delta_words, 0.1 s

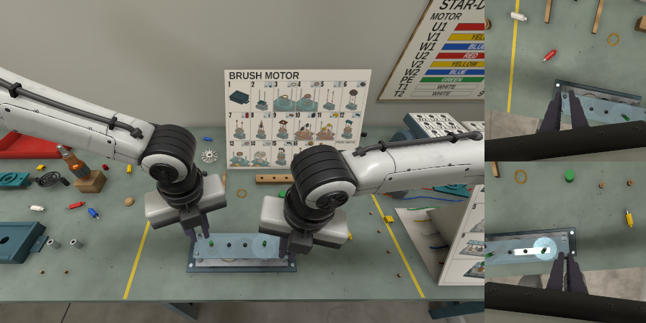R 95 457 153, 0 100 0, 98 0 -22, 8. L -97 458 193, 0 100 0, 94 0 35, 17. Base. Head 0 48. Camera 531, 0 74 67, 100 0 0

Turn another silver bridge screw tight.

R down 1 away 1 tipaway 1 cw 27 close 8 L right 0 ccw 26
